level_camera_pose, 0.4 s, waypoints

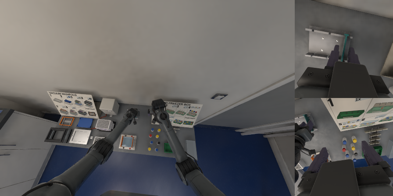R 67 775 234, 0 100 0, 100 0 -9, 94. L -115 988 314, 3 96 29, 100 0 -10, 28. Base. Camera 1039, 0 89 45, 100 0 0
R517694309500600500600500491094 L471747328503596529600500490028 B500500500

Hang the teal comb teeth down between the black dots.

L471749328503596529600500491000
